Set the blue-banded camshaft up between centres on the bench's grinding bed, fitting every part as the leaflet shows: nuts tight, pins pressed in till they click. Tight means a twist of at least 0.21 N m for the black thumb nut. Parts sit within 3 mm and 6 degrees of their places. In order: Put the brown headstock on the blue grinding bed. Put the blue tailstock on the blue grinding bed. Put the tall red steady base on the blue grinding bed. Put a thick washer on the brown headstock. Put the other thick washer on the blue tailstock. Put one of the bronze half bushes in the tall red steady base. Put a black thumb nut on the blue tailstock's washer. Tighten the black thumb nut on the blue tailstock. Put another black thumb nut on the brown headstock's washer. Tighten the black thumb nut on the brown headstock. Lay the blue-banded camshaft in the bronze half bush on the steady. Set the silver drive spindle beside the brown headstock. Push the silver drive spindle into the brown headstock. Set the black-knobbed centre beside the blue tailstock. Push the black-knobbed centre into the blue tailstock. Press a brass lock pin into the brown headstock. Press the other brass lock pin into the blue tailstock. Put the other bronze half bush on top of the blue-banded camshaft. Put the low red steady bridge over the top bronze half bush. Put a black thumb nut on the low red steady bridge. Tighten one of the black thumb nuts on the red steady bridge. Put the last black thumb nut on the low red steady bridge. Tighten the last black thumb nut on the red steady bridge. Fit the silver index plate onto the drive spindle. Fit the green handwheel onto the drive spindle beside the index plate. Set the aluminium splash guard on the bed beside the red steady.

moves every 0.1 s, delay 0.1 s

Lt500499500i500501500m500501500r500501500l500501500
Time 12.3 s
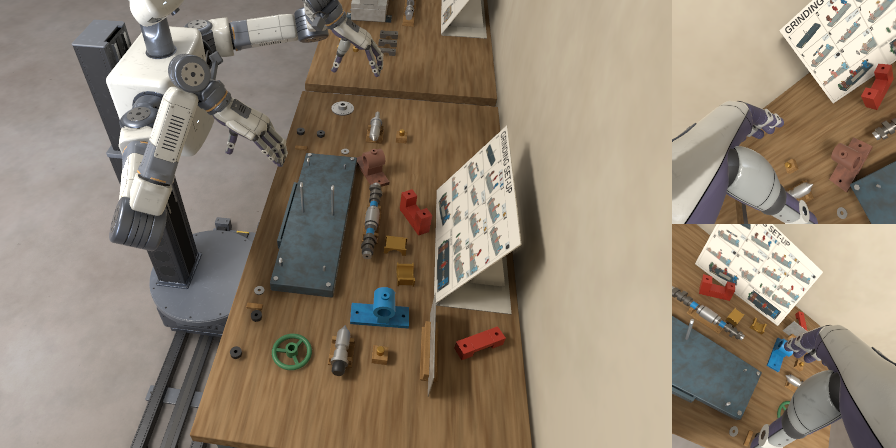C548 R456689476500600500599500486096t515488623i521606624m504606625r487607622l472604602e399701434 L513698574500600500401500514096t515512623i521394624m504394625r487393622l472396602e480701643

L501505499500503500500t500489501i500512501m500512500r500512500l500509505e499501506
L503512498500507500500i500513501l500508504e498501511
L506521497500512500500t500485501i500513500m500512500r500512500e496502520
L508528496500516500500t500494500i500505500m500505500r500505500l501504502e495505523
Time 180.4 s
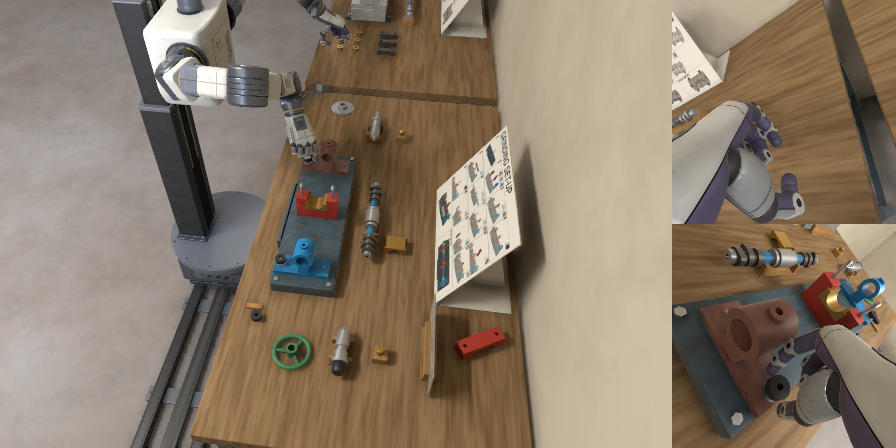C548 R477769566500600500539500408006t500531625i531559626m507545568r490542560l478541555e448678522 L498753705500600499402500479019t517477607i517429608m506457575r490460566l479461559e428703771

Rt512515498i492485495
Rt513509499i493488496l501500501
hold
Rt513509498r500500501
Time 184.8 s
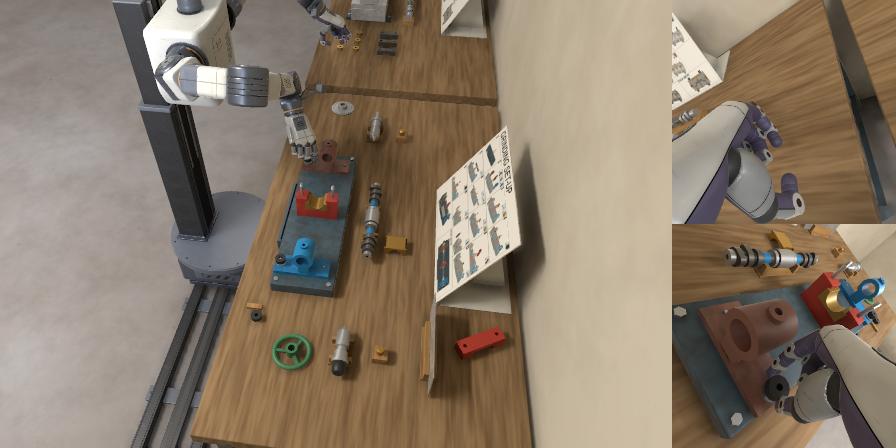C548 R477769566500600500539500408006t505531625i527559627m507545569r490542561l479541556e448678522 L498753705500600499402500479019t517477607i517429608m506457575r490460566l479461559e428703771

Rt513513496
Ri494486494
Rt511516495i495485494
Rt510516495
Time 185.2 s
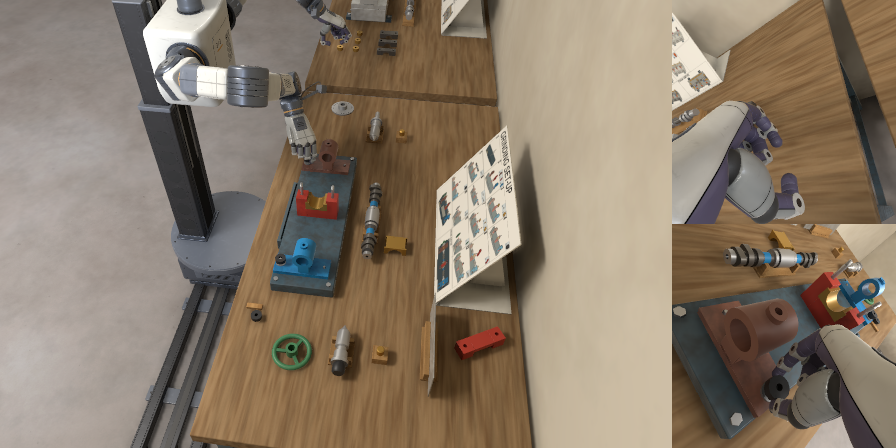C548 R477769566500600500539500408011t511528625i520562626m507545569r490542561l479541556e448678522 L498753705500600499402500479019t517477607i517429608m506457575r490460566l479461559e428703771

hold
Rt501499499i498501499
Rt500496500i499504500
Rt499496500i500504500
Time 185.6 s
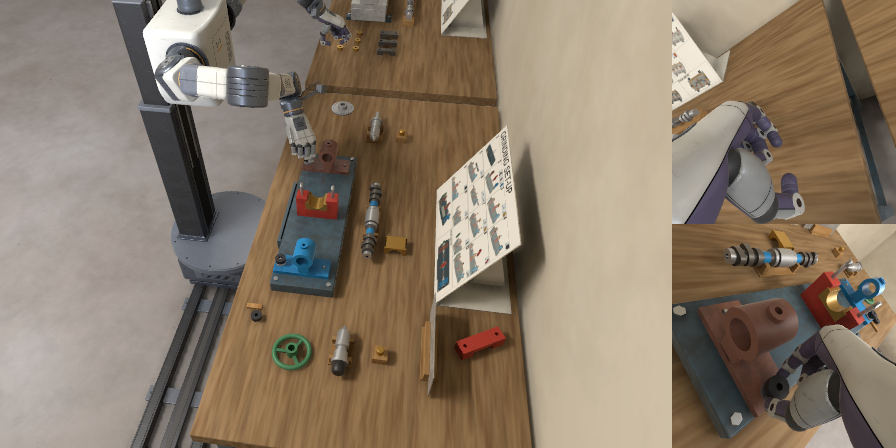C548 R477769566500600500539500408014t515525625i515565626m507545569r490542561l479541556e448678522 L498753705500600499402500479019t517477607i517429608m506457575r490460566l479461559e428703771

Rt494498500i505502500
Rt489501500i511499500
Rt485506500i514495500
Rt489508500i511493500
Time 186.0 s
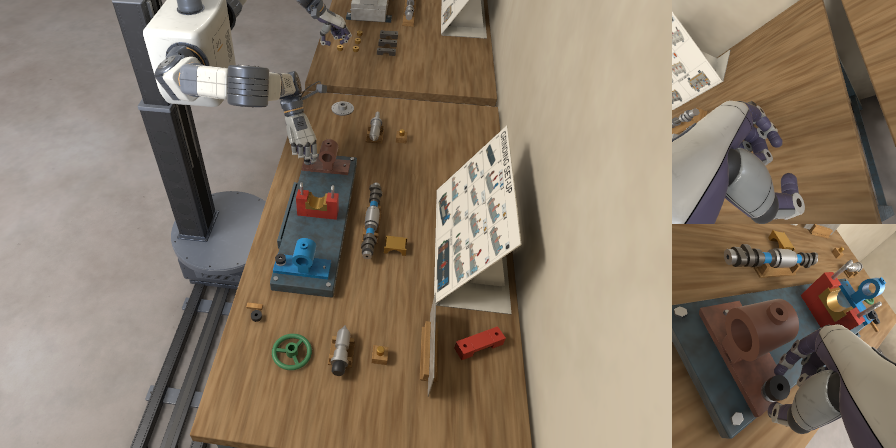C548 R478769566500600500539500408015t505525625i526565626m507545569r490542561l479541556e448678522 L498753705500600499402500479019t517477607i517429608m506457575r490460566l479461559e428703771

Rt497510500i503491499
Rt506513499i495487497
Rt512515498i492485495
Rt513509499i493488496
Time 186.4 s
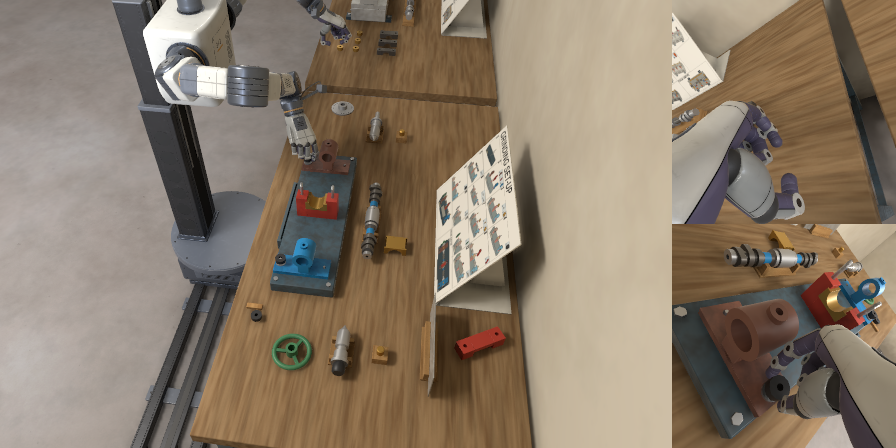C548 R478769566500600500539500408002t502534625i529557626m507545569r490542561l479541556e448678522 L498753705500600499402500479019t517477607i517429608m506457575r490460566l479461559e428703771

hold
Rt513509498i494488495
Rt512510497i493488495
Rt513512496
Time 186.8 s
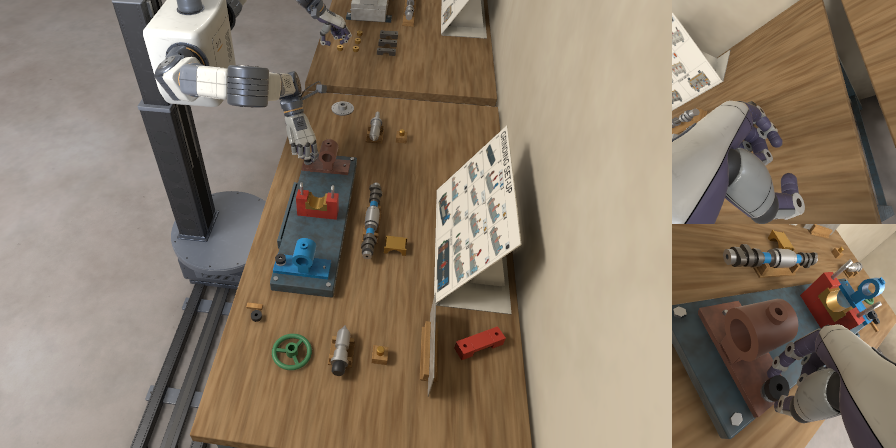C548 R477769566500600500539500408006t505531625i527559626m507545569r490542561l479541556e448678522 L498753705500600499402500479019t517477607i517429608m506457575r490460566l479461559e428703771

Rt513513496i493487494
Ri494486494
Rt511516495
Ri498485495
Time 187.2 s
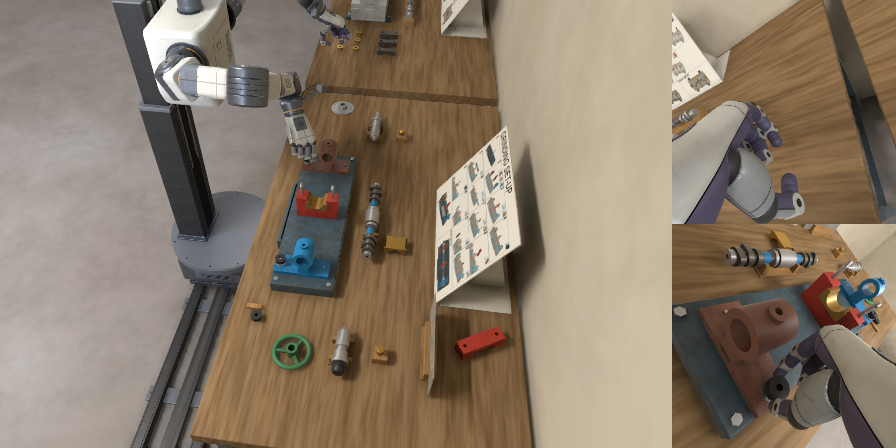C548 R477769566500600500539500408011t513527625i517562626m507545569r490542561l479541556e448678522 L498753705500600499402500479019t517477607i517429608m506457575r490460566l479461559e428703771

Rt503500499i498501500
Rt502497500i499504500
Rt501496500i499505500
R500500500t497497500i503503500
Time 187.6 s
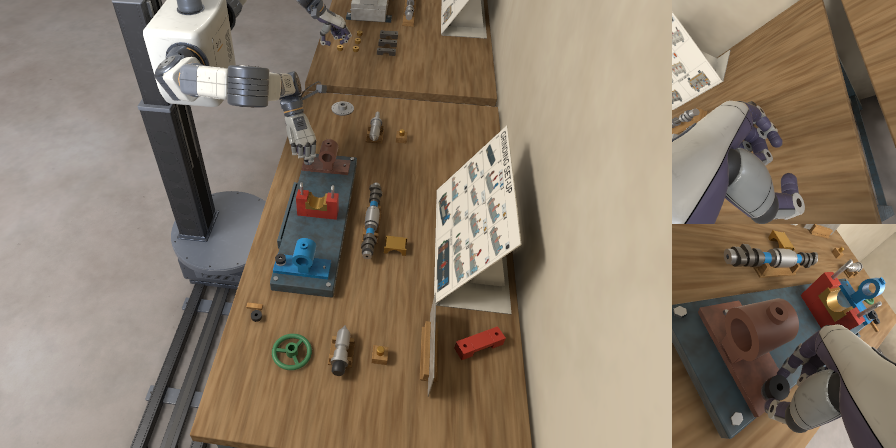C548 R477769566500600500539500408016t516525625i516566626m507545569r490542561l479541556e448678523 L498753705500600499402500479019t517477607i517429608m506457575r490460566l479461559e428703771

Rt491500500i509500500
Rt486504500i514496500
Rt486507500i513493500
Rt493509499i506492499
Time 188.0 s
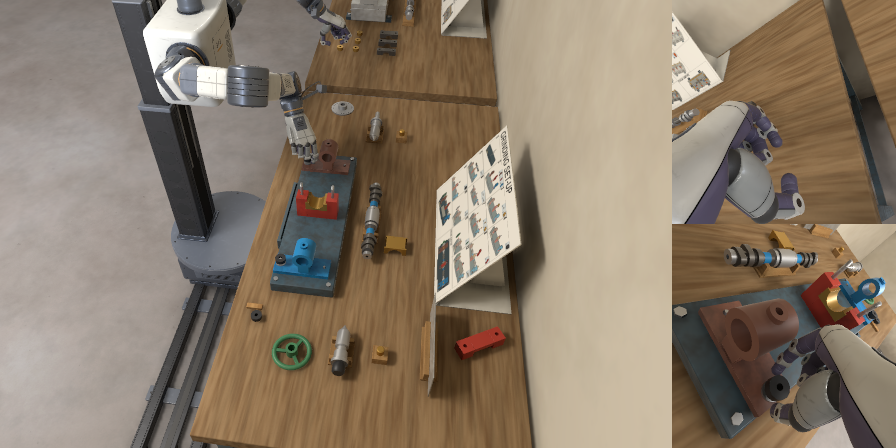C548 R477769566500600500539500408013t502526625i529564626m507545569r490542561l479541556e448678522 L498753705500600499402500479019t517477607i517429608m506457575r490460566l479461559e428703771

Rt503512499i498489498
Rt510515498i492485496
Rt511514498i492485495
Rt512509499i493488496
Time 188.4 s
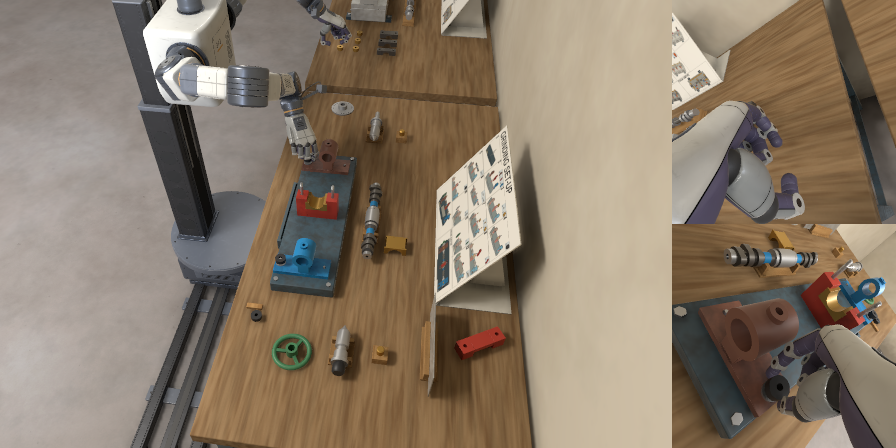C548 R477769566500600500539500408002t502534625i529558626m507545569r490542561l479541556e448678522 L498753705500600499402500479019t517477607i517429608m506457575r490460566l479461559e428703771

Rt513509498
Rt513509498i493488495
Rt513511497i493488494
Rt513512497i493487494
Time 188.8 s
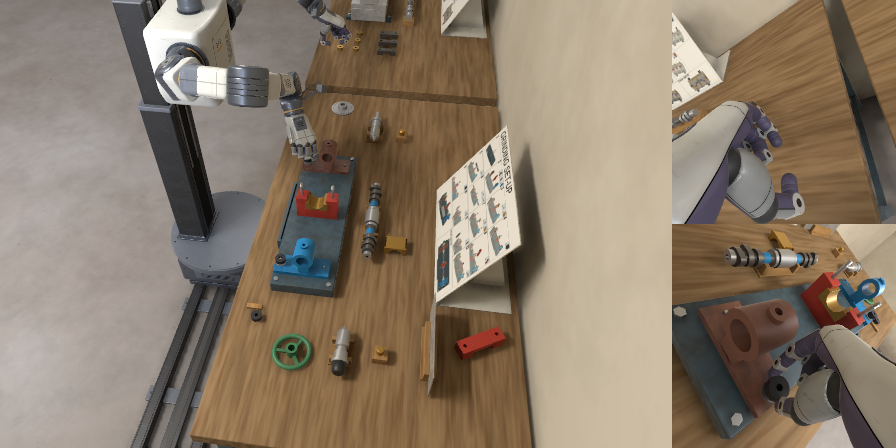C548 R477769566500600500539500408006t505531625i526560626m507545569r490542561l479541556e448678522 L498753705500600499402500479019t517477607i517429608m506457575r490460566l479461559e428703771

Rt513514496
Rt512515495i495486494
Rt511516495i497485495
hold
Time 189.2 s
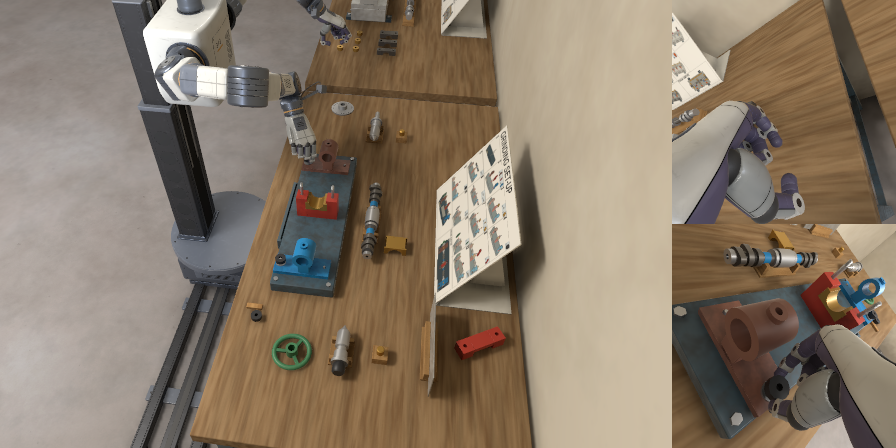C548 R477769566500600500539500408012t514527625i517563626m507545569r490542561l479541556e448678522 L498753705500600499402500479019t517477607i517429608m506457575r490460566l479461559e428703771

Rt502498500i498502500
Rt501496500i499504500
Rt499496500i501504500
Rt494499500i507502500
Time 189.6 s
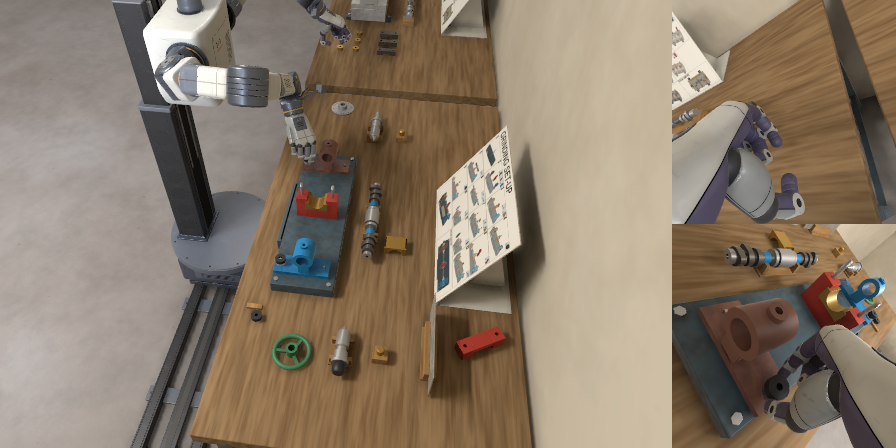C548 R477769566500600500539500408017t515524625i515566626m507545569r490542561l479541556e448678522 L498753705500600499402500479019t517477607i517429608m506457575r490460566l479461559e428703771

Rt487503500i512498500
Rt485507500i514494500
Rt490508499i510492499
Rt499510499i501490498
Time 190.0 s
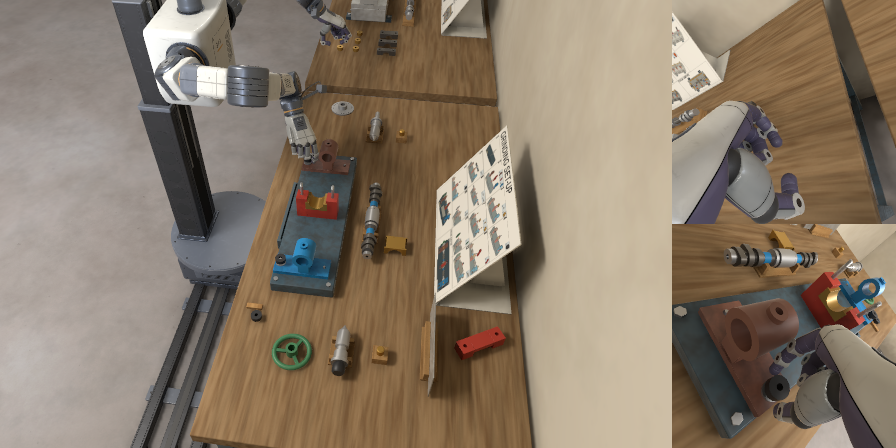C548 R477769566500600500539500408010t500529625i531562626m507545569r490542561l479541556e448678522 L498753705500600499402500479019t517477607i517429608m506457575r490460566l479461559e428703771

Rt508513499i494487497
Rt511515498i491485495
Rt513510499i493488496
Rt513510499
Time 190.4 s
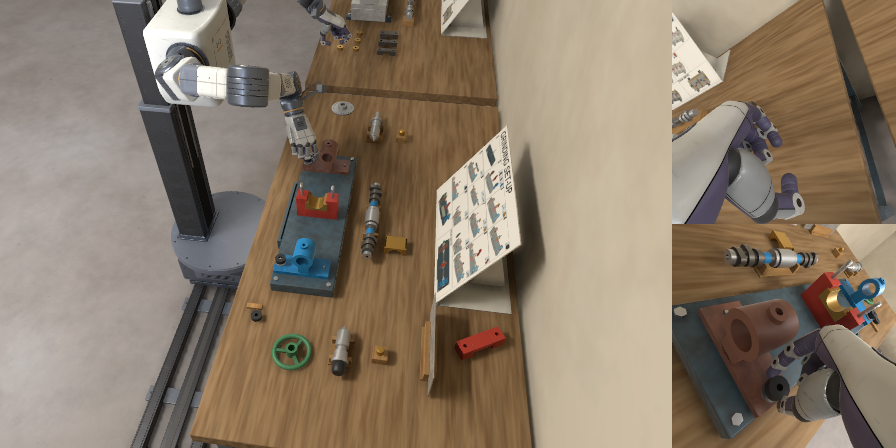C548 R478769566500600500539500408004t502533625i528558626m507545569r490542561l479541556e448678522 L498753705500600499402500479019t517477607i517429608m506457575r490460566l479461559e428703771

Rt513510498i494488495
Rt513511497i493488495
Rt514512496i493487494
Rt514513496i494486494
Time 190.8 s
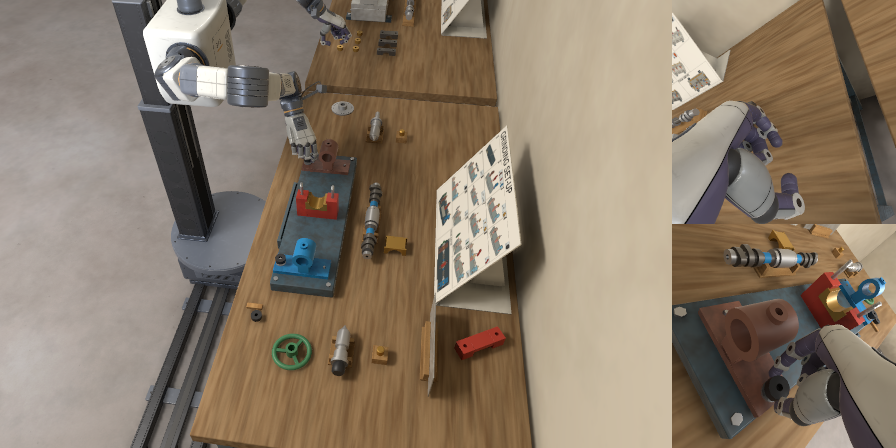C548 R478769566500600500539500408009t506529625i524561626m507545569r490542561l479541556e448678522 L498753705500600499402500479019t517477607i517429608m506457575r490460566l479461559e428703771

Ri494486494
Rt512516495
hold
Rt503500500i498501500
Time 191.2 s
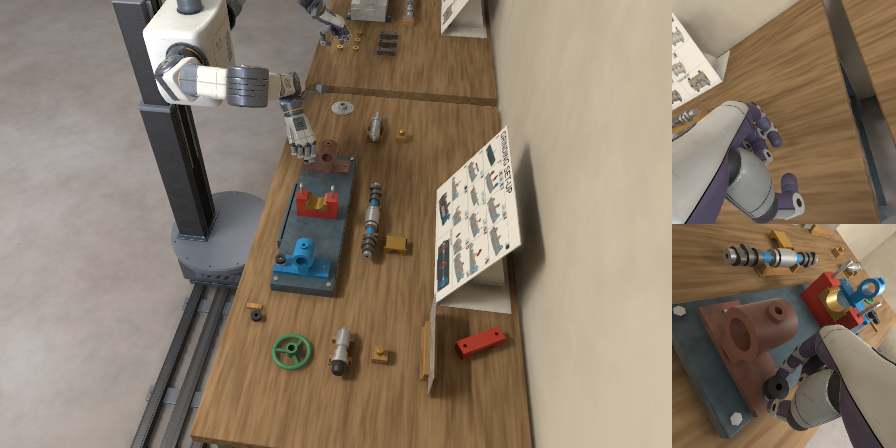C548 R477769566500600500539500408012t515527625i516563626m507545569r490542561l479541556e448678522 L498753705500600499402500479019t517477607i517429608m506457575r490460566l479461559e428703771

Rt501496500i499504500
Ri500504500
Rt496498500i504502500
Rt490501500i510499500
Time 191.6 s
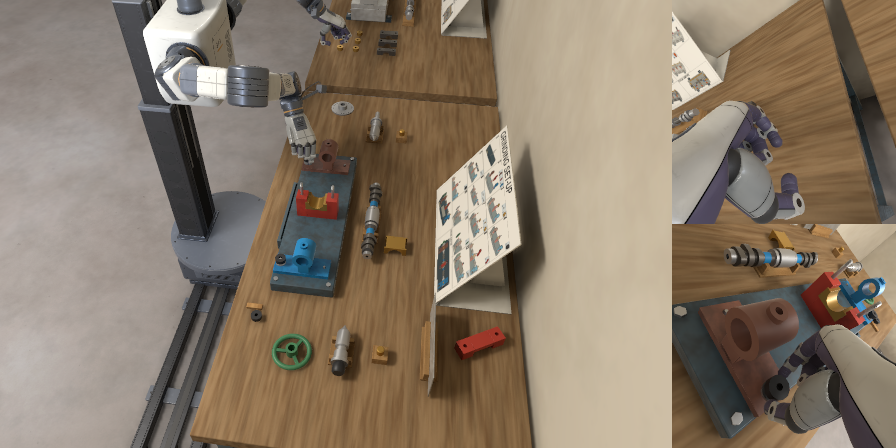C548 R477769566500600500539500408017t515524625i516567626m507545569r490542561l479541556e448678522 L498753705500600499402500479019t517477607i517429608m506457575r490460566l479461559e428703771

Rt486505500i514495500
Rt487507500i512493500
Rt495509499i505492499
Rt505512499i497488498
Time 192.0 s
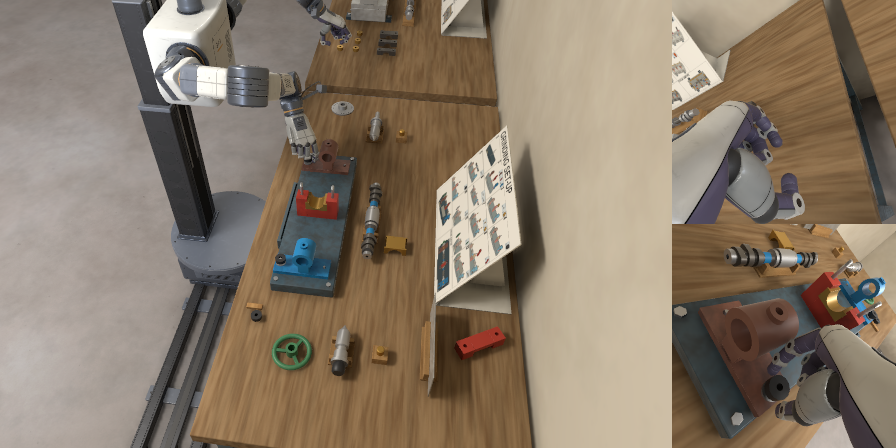C548 R477769566500600500539500408008t499530625i531561626m507545569r490542561l479541556e448678522 L498753705500600499402500479019t517477607i517429608m506457575r490460566l479461559e428703771

Rt511515498i492485496
Rt514510499
hold
R500501500i493487495
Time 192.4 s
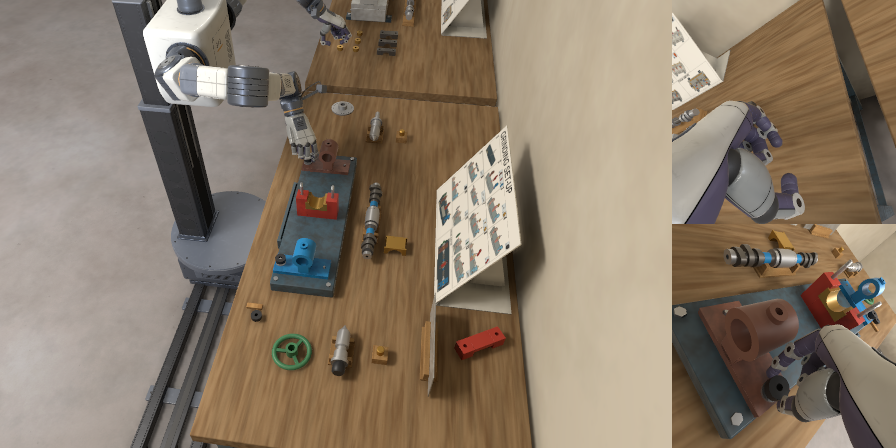C548 R477769566500600500539500408005t504532625i528559627m507545569r490542561l479541556e448678522 L498753705500600499402500479019t517477607i517429608m506457575r490460566l479461559e428703771

Rt512511497i493487494
Rt512512497i493487494
Rt512513496i493486494
Rt512514495
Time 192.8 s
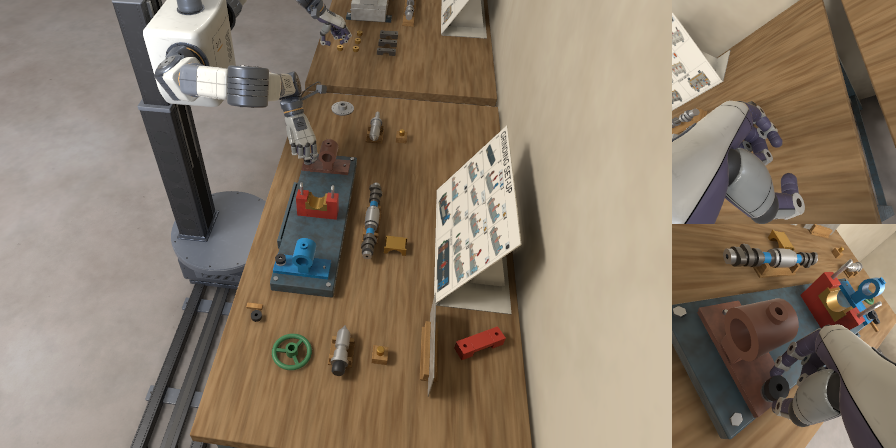C548 R477769566500600500539500408010t509529625i522562626m507545569r490542561l479541556e448678522 L498753705500600499402500479019t517477607i517429608m506457575r490460566l479461559e428703771

Rt511516495i496485494
Rt509517495i498484495
Rt503500500i497500500
Rt501497500i498503500
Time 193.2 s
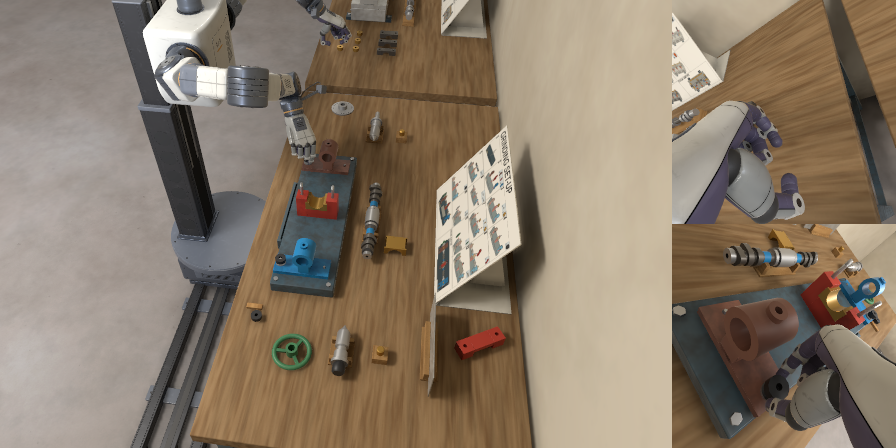C548 R477769566500600500539500408012t516527625i515563626m507545569r490542561l479541556e448678522 L498753705500600499402500479019t517477607i517429608m506457575r490460566l479461559e428703771

Rt500495499i499504499
Rt498497499i502503499
Rt492499500i508501500
Rt486504500i513497500
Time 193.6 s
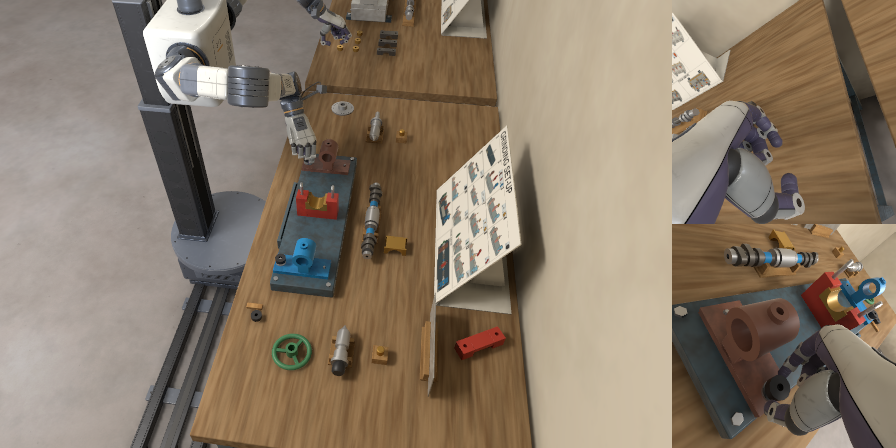C548 R478769566500600500539500408018t513523625i518567625m507545569r490542561l479541556e448678523 L498753705500600499402500479019t517477607i517429608m506457575r490460566l479461559e428703771

Rt486507500i514493500
Rt492508500i508492500
Rt501511500i500490499
Rt509514499i493486497
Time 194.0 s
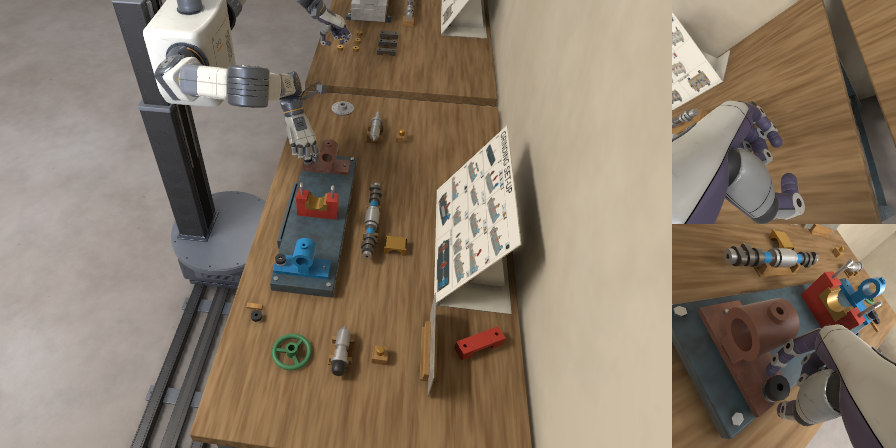C548 R477769566500600500539500408005t500531625i531559626m507545569r490542561l479541556e448678522 L498753705500600499402500479019t517477607i517429608m506457575r490460566l479461559e428703771

Rt512515498i492485495
Rt513509499i493488496
hold
Rt513509498i493488495
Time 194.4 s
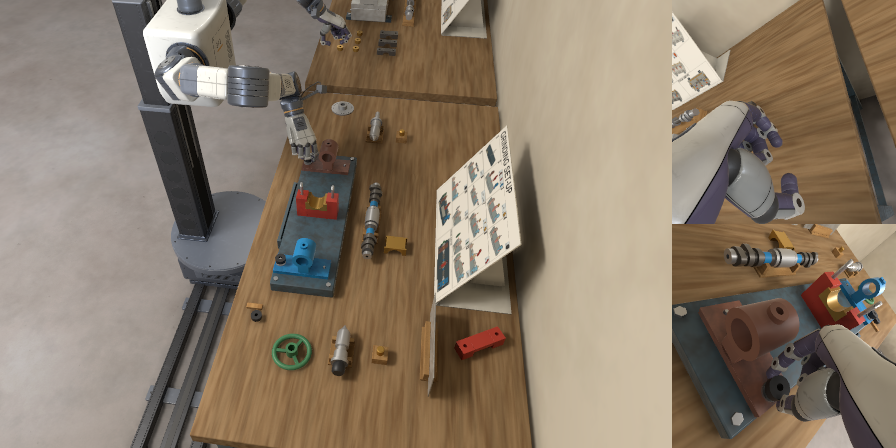C548 R477769566500600500539500408004t504532625i528558626m507545569r490542561l479541556e448678522 L498753705500600499402500479019t517477607i517429608m506457575r490460566l479461559e428703771

Rt513511497i493488494
Rt513512496i493487494
Rt512514495i494487494
Rt511515495i495486494
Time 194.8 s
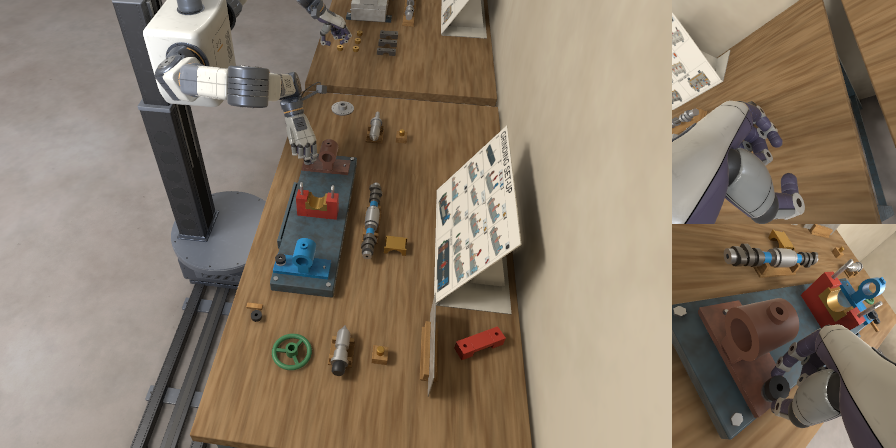C548 R477769566500600500539500408010t510528625i521562626m507545569r490542561l479541556e448678522 L498753705500600499402500479019t517477607i517429608m506457575r490460566l479461559e428703771

Rt510516495
Ri499485495
Rt502499500i498502500
Rt501496500i499505500
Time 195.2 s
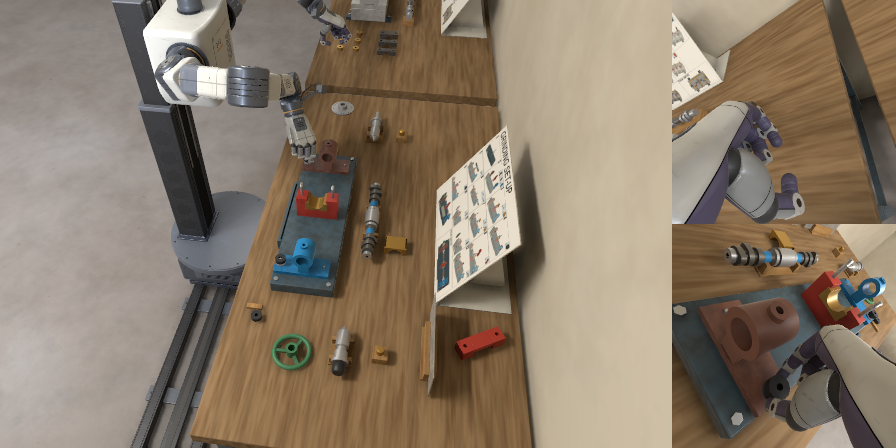C548 R477769566500600500539500408012t516527625i516563626m507545569r490542561l479541556e448678522 L498753705500600499402500479019t517477607i517429608m506457575r490460566l479461559e428703771

Rt499496500i500505500
Rt495498500i506502500
Rt488502500i511498500
Rt485506500i514494500
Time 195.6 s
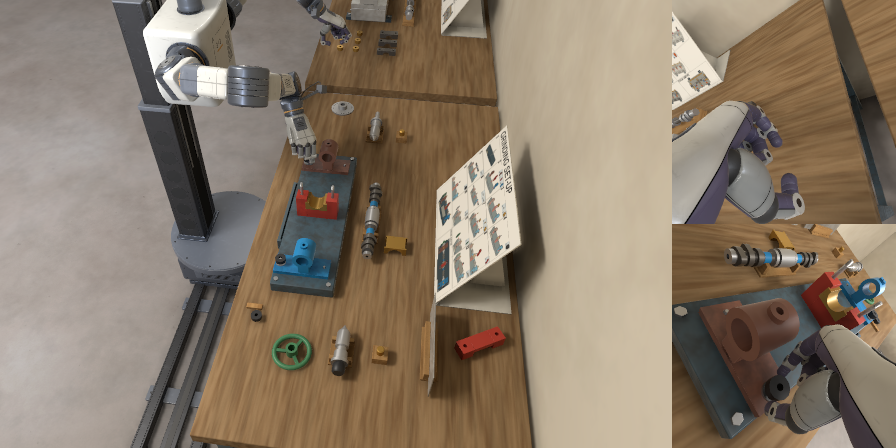C548 R478769566500600500539500408018t513523625i519567626m507545569r490542561l479541556e448678522 L498753705500600499402500479019t517477607i517429608m506457575r490460566l479461559e428703771

Rt489508500i511493500
Rt497509499i503491499
Rt506513499i495488497
Rt511515498i491485495
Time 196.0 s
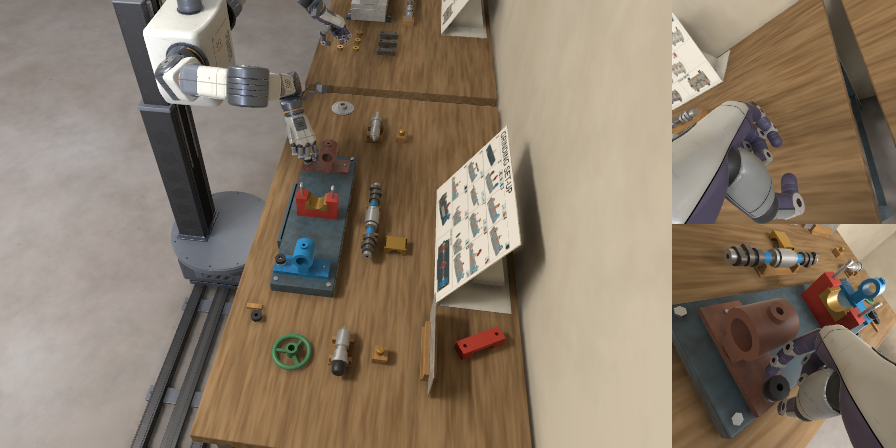C548 R478769566500600500539500408003t501533625i530558625m507545569r490542561l479541556e448678522 L498753705500600499402500479019t517477607i517429608m506457575r490460566l479461559e428703771

Rt513509499i493488496
Rt513509499
Rt513509498i494488495
Rt513510498
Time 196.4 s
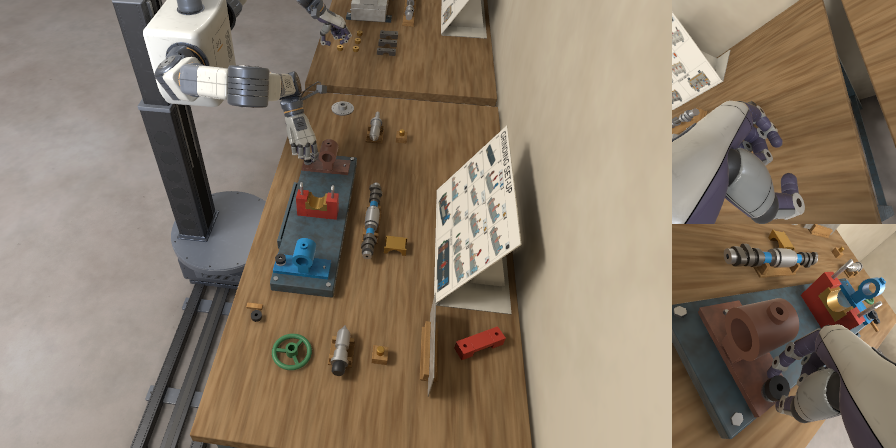C548 R477769566500600500539500408005t504532625i528559626m507545569r490542561l479541556e448678522 L498753705500600499402500479019t517477607i517429608m506457575r490460566l479461559e428703771

Rt513512496i493488494
Rt513513496
Rt513514495i494486494
Rt512516495i495485495
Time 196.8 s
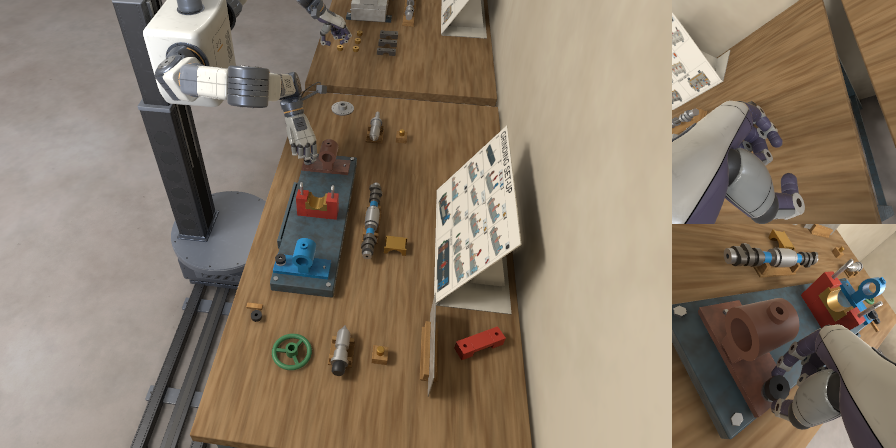C548 R477769566500600500539500408010t510528625i521562626m507545569r490542561l479541556e448678522 L498753705500600499402500479019t517477607i517429608m506457575r490460566l479461559e428703771

hold
Rt504500500i497501500
Rt501498500i499503500
Rt501496500i500504500
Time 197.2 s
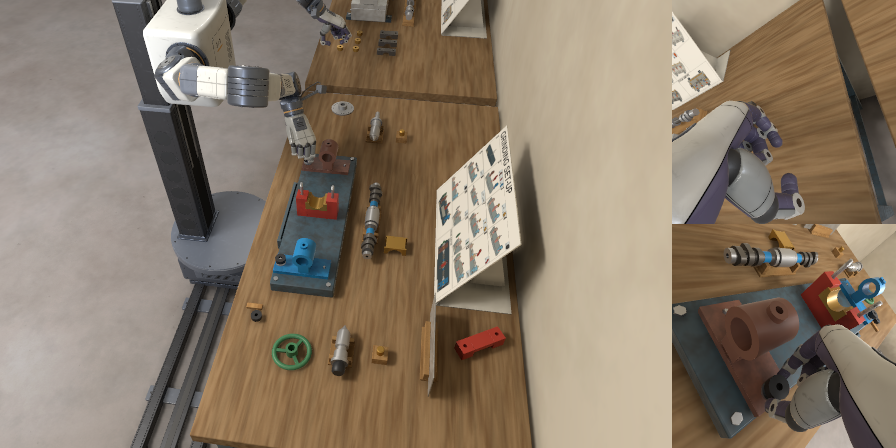C548 R477769566500600500539500408015t515525625i515565626m507545569r490542561l479541556e448678522 L498753705500600499402500479019t517477607i517429608m506457575r490460566l479461559e428703771

Rt497498500i503503500
Rt491500500i509500500
Rt486505500i514496500
Rt486507500i513493500
